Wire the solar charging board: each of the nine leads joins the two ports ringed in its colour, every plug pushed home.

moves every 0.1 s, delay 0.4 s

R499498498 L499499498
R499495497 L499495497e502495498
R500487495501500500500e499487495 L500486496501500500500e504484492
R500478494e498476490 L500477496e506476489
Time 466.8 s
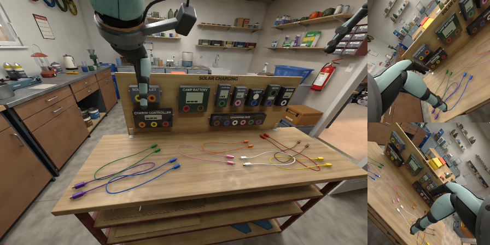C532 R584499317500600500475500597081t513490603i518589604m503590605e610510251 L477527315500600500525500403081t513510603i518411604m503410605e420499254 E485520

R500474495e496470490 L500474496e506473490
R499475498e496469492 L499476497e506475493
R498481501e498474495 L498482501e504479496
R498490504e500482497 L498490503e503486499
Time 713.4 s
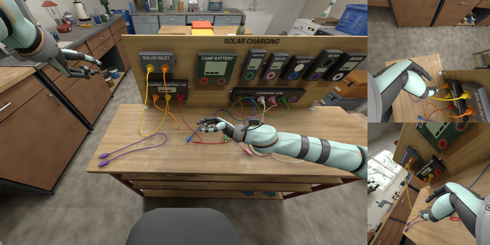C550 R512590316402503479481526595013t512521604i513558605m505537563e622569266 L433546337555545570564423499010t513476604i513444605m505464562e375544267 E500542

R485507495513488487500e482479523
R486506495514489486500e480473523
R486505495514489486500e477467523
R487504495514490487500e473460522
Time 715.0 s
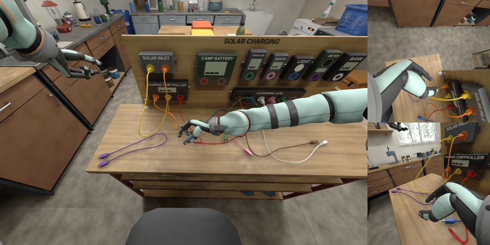C550 R497601311434561457446500584013t512521604i513558605m505537563e601541291 L433546337555545570564423499010t513476604i513444605m505464562e375544267 E500542

B500514500
B500526500
B500538500
B500549500
B500557500
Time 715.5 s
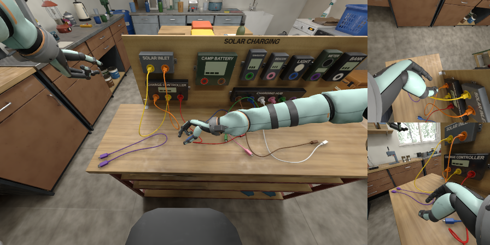C550 R497601311434561457446500584013t512521604i513558605m505537563e599541291 L433546337555546570565424499010t513476604i513444605m505464562e372544267 E500542

B500561500
B500562501
B500560501
B500555500
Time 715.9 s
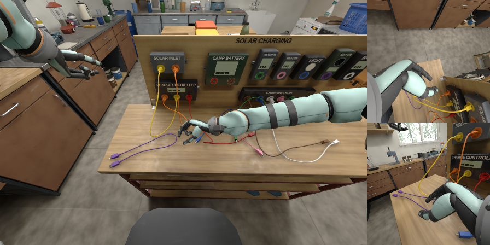C550 R496601311434561457445500584013t512521604i513558605m505537563e596541291 L432546337555545570564423499010t513476604i513444605m505464562e370544266 E500542

B500547500
B500537500
B500526500
B500513500
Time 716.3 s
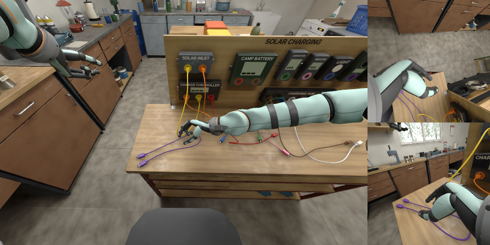C550 R498601311434561457446500584013t512521604i513558605m505537563e602541291 L433546337555545570564423499010t513476604i513444605m505464562e376544267 E500542

hold
hold
hold
hold
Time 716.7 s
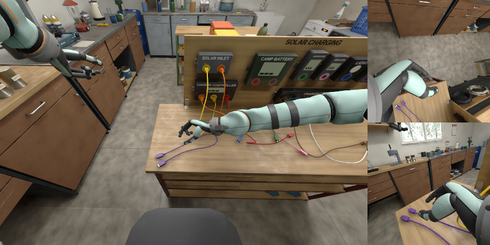C550 R498601311434562457446500584013t512521604i513558605m505537563e604541290 L434546337555545570564423499010t513476604i513444605m505464562e377543267 E500542

hold
hold
hold
hold
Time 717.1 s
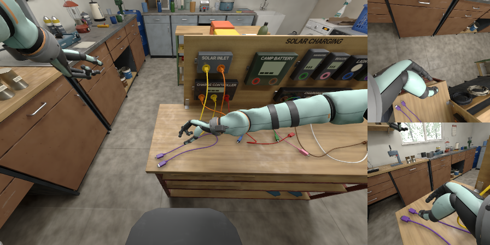C550 R497601311433561457446500584013t512521604i513558605m505537563e600541291 L433546337555546570565424499010t513476604i513444605m505464562e374544267 E500542

R492512492
R483524486
R482523486e469497518
R487517490e475499513
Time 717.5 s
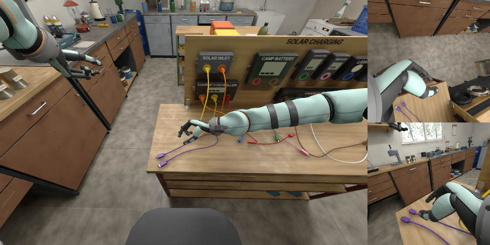C550 R497601311434561457446500584013t512521604i513558605m505537563e601541291 L433546337555545570564423499010t513476604i513444605m505464562e375544267 E500542

R492510493e486502507
R497505495
hold
R501499498501500500500
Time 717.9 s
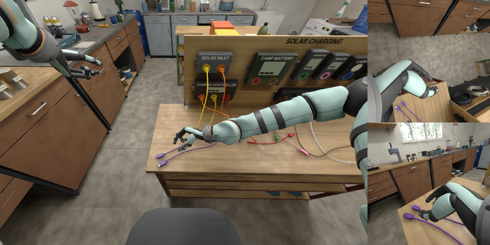C550 R492609306434561457445500584013t512521604i513558605m505537563e592540296 L433546337555545570564423499010t513476604i513444605m505464562e375544267 E500542

R500498499
hold
R498501497
R488510490
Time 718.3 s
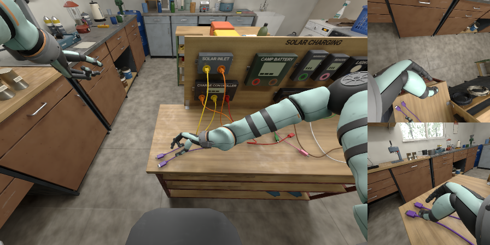C550 R489613305434561457446500584013t512521604i513558605m505537563e588541299 L433547337555545570564423499010t513476604i513444605m505464562e375544267 E500542

R479519483500501500500
R478521483
R482519486
R489516490
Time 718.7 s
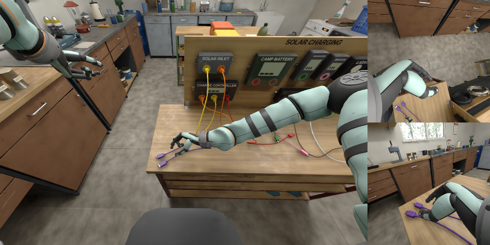C550 R489614305434562457445500584013t512521604i513558605m505537563e587541299 L433547337555545570564423499010t513476604i513444605m505464562e375544267 E500542

R494513494
R498507497
hold
hold
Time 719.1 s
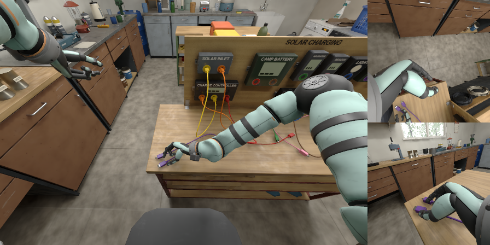C550 R480624298433561458446500584013t512521604i513558605m505537563e573547304 L433547337555545570564423499010t513476604i513444605m505464562e375544267 E500542

hold
Rt500504500i500496500
hold
Rt500504500
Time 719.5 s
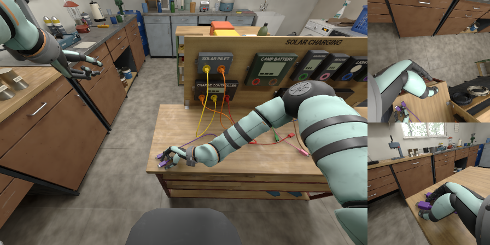C550 R478627297433562458446500584013t513521604i513558605m505537563e571550304 L433547337555545570564423499010t513476604i513444605m505464562e375544267 E500542

Rt500504500i500496500
Ri500496500
Rt500503500i500496500
Rt500503499i500497499
Rt501513496i502487496m500500498
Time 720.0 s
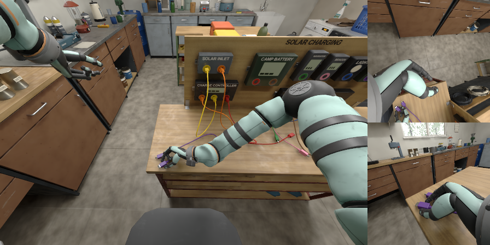C550 R478627297433562458446500584007t513525604i513554605m505537563e571549304 L433547337555545570564423499010t513476604i513444605m505464562e375544267 E500542

Rt502522491i504479490m500500497
Rt503524489i505476488
R505494501t503525489i505476488m500500497
R512485506i504477489m500500497
R519475511
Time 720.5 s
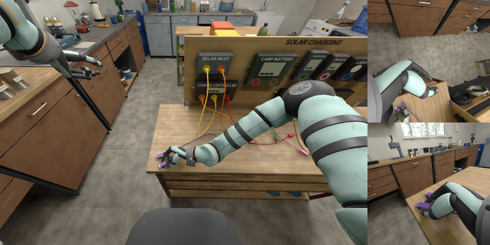C550 R478627297433562458446500584004t513527604i513552605m505537562e571549304 L433547337555545570564423499010t513476604i513444605m505464562e375544267 E500542

R524467513m500500497
R521458511
R514451506
R508446503500501500500m500500498
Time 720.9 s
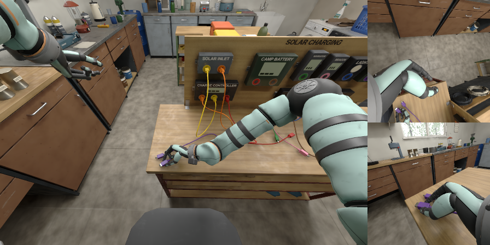C550 R481624298433562458446500584003t513528604i513550605m505537559e574547304 L433547337555545570564423499010t513476604i513444605m505464562e375544267 E500542

R507445501500503500500
R507445500500505500500
R508446500500505501500m500501498
R509446500499505501500
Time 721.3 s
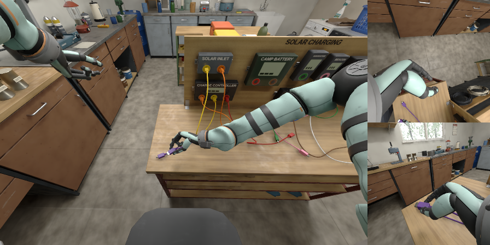C550 R489607304433562458447500585003t513528604i515550605m506537556e585533298 L433546337555545570564423499010t513476604i513444605m505464562e375544267 E500542

R509446500499506500500
R509446499500506500500
R509446499500506500500
R509446500500506500500
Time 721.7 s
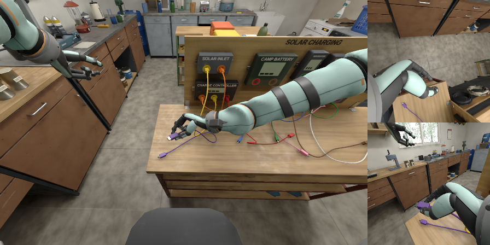C550 R493580305430562463453500588003t513528604i515550605m506537554e593509284 L433547337555545570564423499010t513476604i513444605m505464562e375544267 E500542

R509446500500506500500
R509446500500506500500
R509445500500506500500
R510446500500506501500e509495474
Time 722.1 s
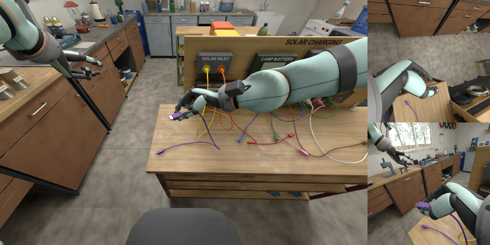C550 R496557305427562470462500592003t513528604i515550605m506538553e597496267 L433547337555545570564423499010t513476604i513444605m505464562e375544267 E500542

R512447500501506501500e512502481
R517449502501506500500e514506486
R522450503500506500500t505525489i503477489e514509491
R527452504500506500500e515513495
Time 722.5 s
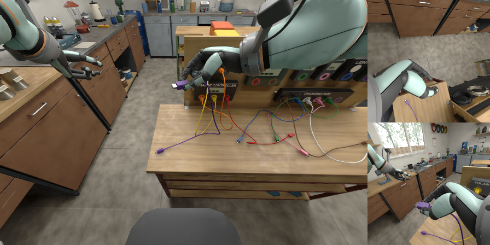C550 R500533306425562477471500596003t513528604i515550605m506538553e600490253 L433547337555545570564423499010t513476604i513444605m505464562e375544267 E500542

R531455505500507500500e515514498
R534459505500507500500e513514501
R537462506500506500500e512514502
R540464506500506500500e509513504
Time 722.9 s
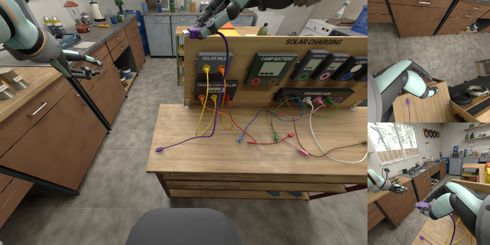C550 R506514308423561483479500598003t513528604i514550605m506538553e605492248 L433546337555545570564423499010t513476604i513444605m505464562e375544267 E500542

R540464507500506500500e507510505
R540465507500506500500t501524489e503506506
R540465506500506500500e500503506
R539465506500506500500e496498505
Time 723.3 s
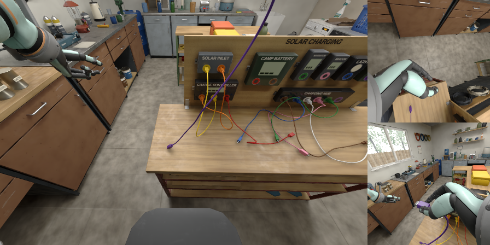C550 R523493311421561492490500599003t516528604i513550605m506538553e612499248 L433546337555545570564423499010t513476604i513444605m505464562e375544267 E500542

R539464507500506499500e492492504
R536466506500506499500e490491506
R531470505501505500500e490491507
R522479503501503500500
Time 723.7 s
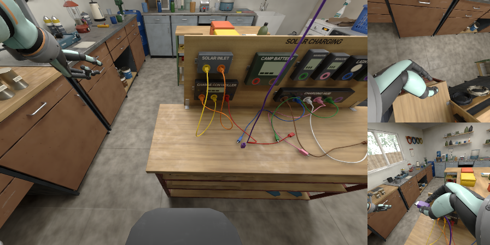C550 R541478315421561499499500600003t516528604i513550605m506538553e613501249 L433546337555545570564423499010t513476604i513444605m505464562e375544267 E500542

R509490501t500524489
hold
hold
hold
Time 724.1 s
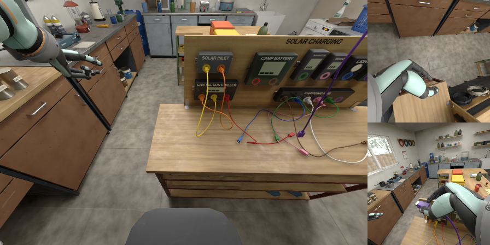C550 R555466318421561505506500600003t516528604i513551605m506538553e610498251 L433546337555545570564423499010t513476604i513444605m505464562e375544267 E500542

hold
hold
R500498498500501500500
hold
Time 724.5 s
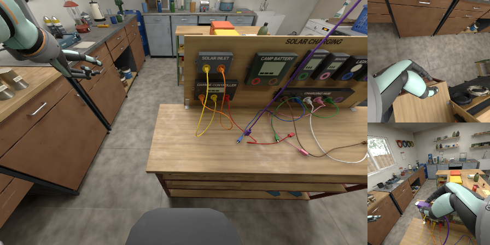C550 R558464319421561506507500600003t515529604i513551605m506538553e609497252 L433546337555545570564423499010t513476604i513444605m505464562e375544267 E500542

hold
hold
B500499500
Rt500524489i505476488 B500495500
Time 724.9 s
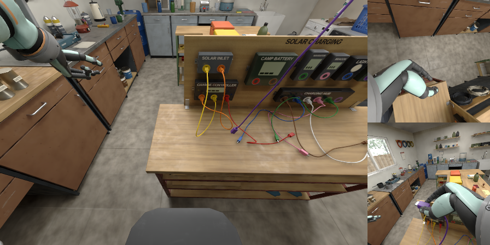C550 R558464319421561507508500600003t515529604i513551605m506538553e609497251 L433546337555545570564423499010t513476604i513444605m505464562e375544267 E500542

B500489500
B500482500
B500476500
B500470500
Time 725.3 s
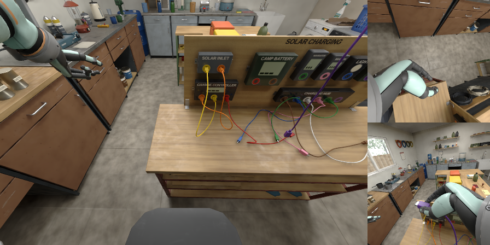C550 R558464319421561507508500600003t515529604i513551605m506538553e609497251 L433546337555545570564423499010t513476604i513444605m505464562e376544267 E500542

B500463500
B499458500
B499452500
B500448499
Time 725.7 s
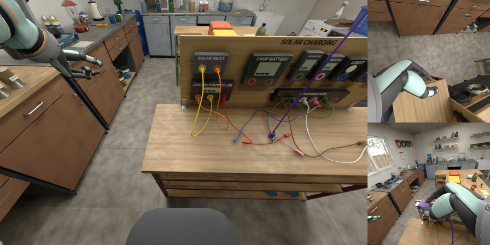C550 R558463319421561507508500600003t513529604i513551605m506538553e612497251 L433546337555545570564423499010t513476604i513444605m505464562e378544267 E500542

B500444499
B500439500
B499436500
B499433500
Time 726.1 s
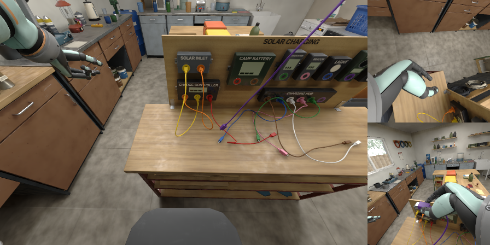C550 R558463319421561507508500600003t513529604i513551605m506538553e610497251 L433546337555545570564423499010t513476604i513444605m505464562e376544267 E500542

B500431499
B500429499
B499428500
B499428500
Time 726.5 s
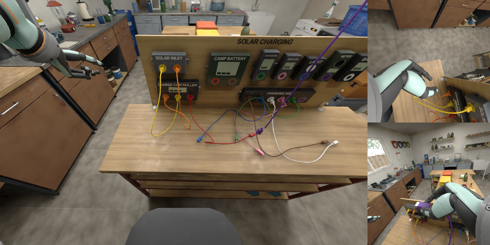C550 R558464319421561507508500600003t512529604i513551605m506538553e609497251 L433546337555545570564423499010t513476604i513444605m505464562e375544267 E500542

R500499498 B500428500
B500429499
B500430499
B499432500
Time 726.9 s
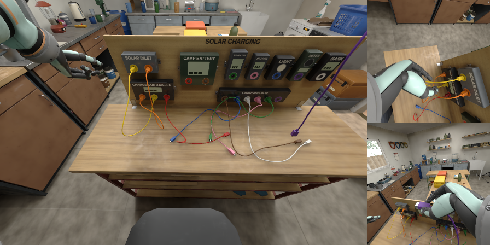C550 R558464319421561507508500600003t512529604i513551605m506538553e613497251 L433546337555545570564423499010t513476604i513444605m505464562e379544267 E500542

B499434500
B500438500
B500442500
B500446500
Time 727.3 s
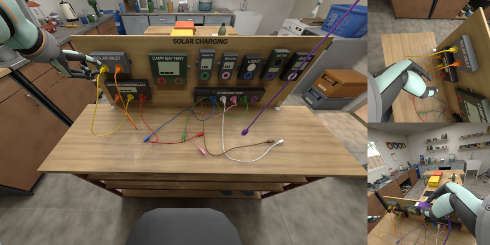C550 R558464319421561507508500600003t512529604i513551605m506538553e612497251 L433546337555545570564423499010t513476604i513444605m505464562e378544267 E500542

B500450499
B500455499
B499461500
B499467500
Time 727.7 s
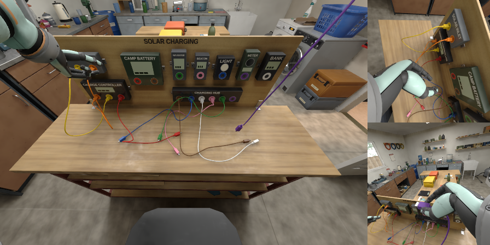C550 R558464319421561507508500600003t512529604i513551605m506538553e611497252 L433546337555545570564424499010t513476604i513444605m505464562e377544267 E500542

B500473500
B500479500
B500486500
B500492500
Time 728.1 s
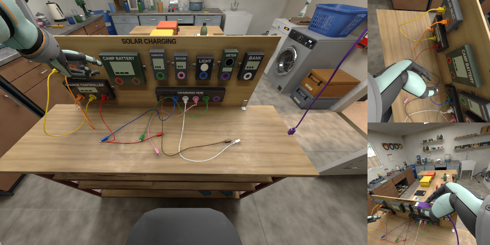C550 R558464319421561507508500600003t512529604i513551605m506538553e607497251 L433546337555546570565424499010t513476604i513444605m505464562e374544267 E500542

hold
hold
hold
Rt504524490i505476489
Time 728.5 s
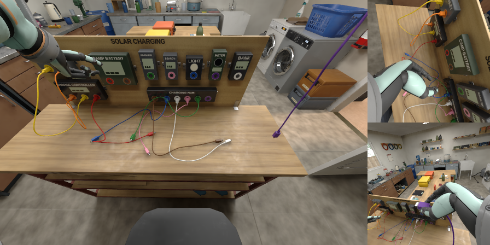C550 R557464319421561507508500600003t512529604i513551605m506538553e607497252 L433546337555545570565424499010t513476604i513444605m505464562e374544267 E500542

hold
hold
R499521500500505500500 Lt500502501i500499500
R497544502500511499500
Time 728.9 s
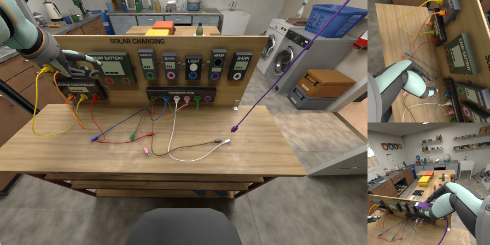C550 R557464319421561507508500600003t512529604i513551605m506538553e609497251 L433546337555545570564423499010t513476604i513444605m505464562e375544267 E500542

R497552502500513499500 Lt500502500
R496551503499513499500
R493551505499514498500
R491551507499514498500
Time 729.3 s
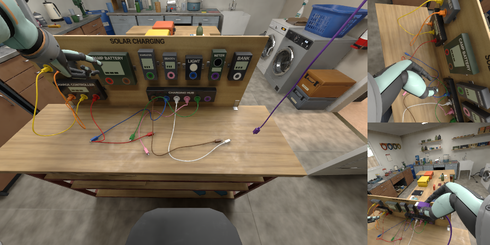C550 R557468319421561509511500599003t513529604i513551605m506538553e611499250 L433546337555545570564423499011t513477604i513444605m505464562e375544267 E500542

R489550508499515498500
R487550509498516498500e500501502
R487550510498517499500
R487549510499517499500 L503501499500500499500
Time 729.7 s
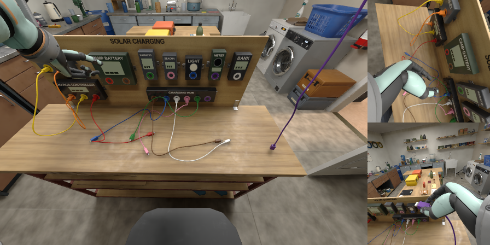C550 R555494323427563527534500594003t513529604i513551605m506538553e621511244 L433546337555545570564423499013t513479604i513443605m505464562e375544267 E500542

R487549510499517498500 L518513503500500491500
R487549510499516498500 L533526507500500483500
R487549511499516498500e479487531 L540533508500500480500
R487549511499517499500 L542534508500500479500
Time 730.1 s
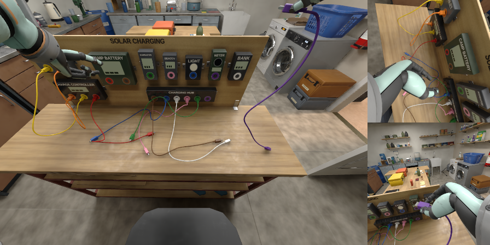C550 R550514327435565540553501585003t513529604i513551605m506538553e621511245 L433546337555545570564423499013t513479604i513443605m505464562e375544267 E500542

R486549511500517499500 L542533508500500479500
R486548510500517498500 L542533508500500479500
R487548510499517498500 L543533507500500479500e527558507
R487549511499517499500 L543534507500500478500
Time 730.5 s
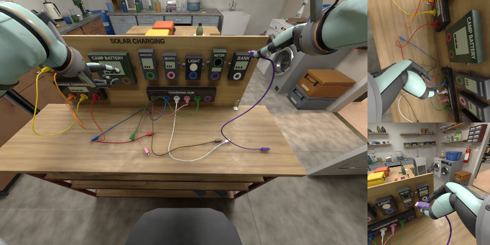C550 R545537333449567554572500569003t513529604i513551605m506538553e615507256 L445556340563533570547412499013t513479604i513443605m505464562e378555272 E500542

R487549511499517499500e449510544 L543534508500500478500
R487550510499516498500e444512539 L543534508500500479500
R486549510499516498500e441516534 L543534507500500479500
R486548511500517499500e444524530 L543534507500500479500
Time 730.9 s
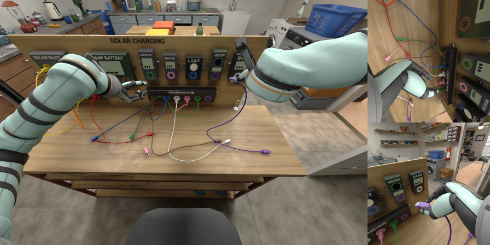C550 R540559338466568564588499548003t513529604i513551605m506538553e599505275 L464570344570512570518402500013t513479604i513443605m505464562e387577277 E500542

R487548513499517499500e451536527 L544534507500500479500
R489546517499516498500 L544534508500500479500
R493536527499510499500 L544534508500500480500e532521491
R497524536500504500500 L542533507500499481500e520508501
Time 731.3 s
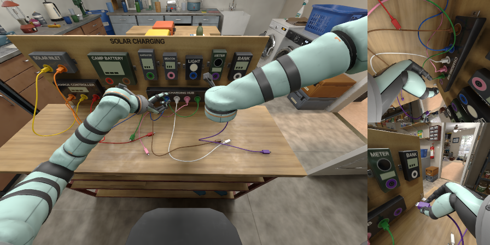C550 R534582343485570570597497524003t513529604i513551605m506538553e574510292 L483585348570490570485401500013t513479604i513443605m505464562e403600274 E500542

R500512533 L534526506500499483500e511498508
R501504524 L524518504500500487500e506493511
R500500513 L514511501500500493500e502493510
R500499506 L506505500e500495508
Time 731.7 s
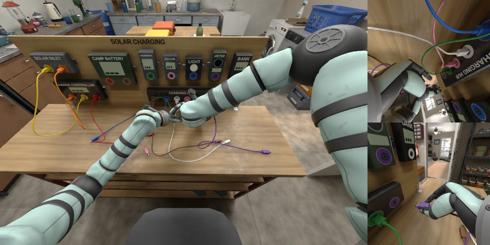C550 R530603355503571571600495502003t513529604i513551605m506538553e556529303 L504601353563466570452412501013t513479604i513443605m505464562e422614269 E500542

R500498503 Le500496505
L501499499
hold
Rt502524489i505476488
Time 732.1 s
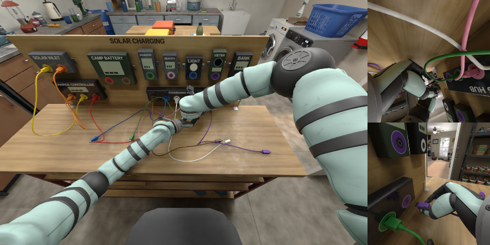C550 R529606364503570571600495501003t513529604i513551605m506538553e554533303 L513608355556456571438421500013t513479604i513443605m505464562e423612272 E500542

hold
hold
hold
R501498499
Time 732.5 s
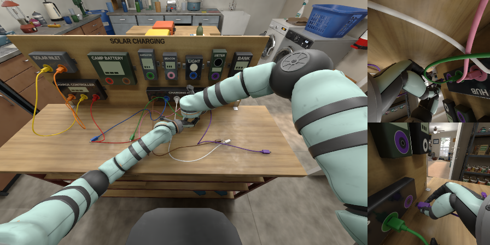C550 R529606365503570571600495502003t513529604i513551605m506538553e554534304 L513609355556456571438421500013t513479604i513443605m505464562e424612272 E500542

hold
R501498499
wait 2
R500499503506502502500 L505500503e501493509
R500500508512504504500e493508501 L510502506e503488516
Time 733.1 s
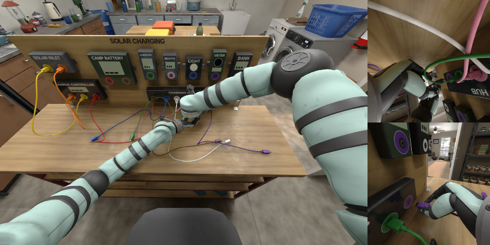C550 R530606365503570571600495502003t513529604i513551605m506538553e555534304 L513609355556457571438421500013t513479604i513443605m505464562e424612272 E500542

R500501508509503503500e491505501 L512502508e505487517
R500500505e493502500 L512502508e507487517
R500498504 L512502507e508486516
R500498504 L512502507e509486516
R500498504 L512502508e510486516
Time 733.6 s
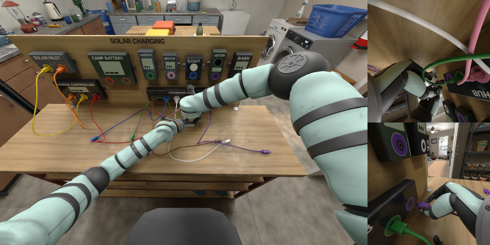C550 R530606367503563578600498498003t513529604i513551605m506538553e552535304 L516610357556456570438421500013t513479604i513443605m505464562e425609277 E500542

R500498504 L511502507e510487514
L507501504
R500499502 Lt501499501
hold
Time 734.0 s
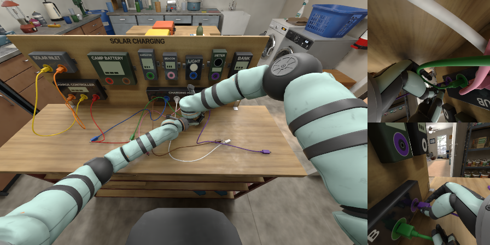C550 R530606370503562578600499497003t513529604i513551605m506538553e551535304 L521611361556456570438421500013t512479604i513443605m505464562e428605281 E500542

hold
hold
Lt500499500
L501498500t500494499i500503500
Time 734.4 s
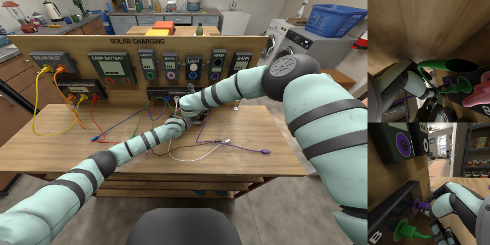C550 R529606371503562578600499497003t512529604i513551605m506538553e551536304 L524612363556456570438421500013t512479604i513443605m505464562e430602285 E500542

L506494502t500492499i500505500
L512489504i500505500
L514487505t500495500i500505500
L512489504t500496500i500506500e510491508
